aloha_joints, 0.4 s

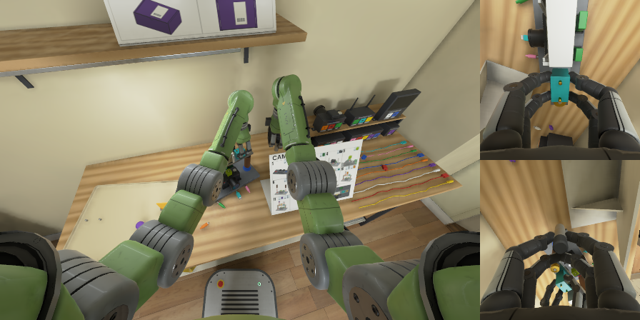R joints -5 29 60 23 122 145 -55, 627 -151 1077, 0 0 -100, -100 -3 0, 12, tips 18 -14 145, 18 15 145, -18 5 142, -18 -4 142. L joints -20 35 40 33 54 -141 -73, 616 2 1035, 0 1 -100, 84 54 0, 21, tips 19 18 146, 18 -19 146, -18 -18 145, -18 19 145. Torso joints 781. Base. Head 0 52. Camera 109 0 1621, 61 0 -79, 0 -100 0
[-0.356, 0.616, 0.702, 0.582, 0.937, -2.452, -1.268, 0.17, 0.019, 0.018, 0.146, 0.018, -0.019, 0.146, -0.018, -0.018, 0.145, -0.018, 0.019, 0.145, -0.085, 0.503, 1.041, 0.401, 2.132, 2.535, -0.955, 0.10, 0.018, -0.014, 0.145, 0.018, 0.015, 0.145, -0.018, 0.005, 0.142, -0.018, -0.004, 0.142, 0.781, 0.000, 0.000, 0.000, 0.001, 0.909]

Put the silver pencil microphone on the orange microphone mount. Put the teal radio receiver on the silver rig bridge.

[-0.356, 0.621, 0.694, 0.581, 0.933, -2.448, -1.272, 0.18, 0.019, 0.019, 0.146, 0.018, -0.020, 0.146, -0.018, -0.020, 0.146, -0.018, 0.019, 0.146, -0.085, 0.508, 1.036, 0.400, 2.133, 2.534, -0.954, 0.00, 0.018, 0.016, 0.127, 0.018, -0.028, 0.116, -0.018, -0.028, 0.119, -0.018, 0.028, 0.119, 0.781, 0.000, 0.000, 0.000, 0.001, 0.909]
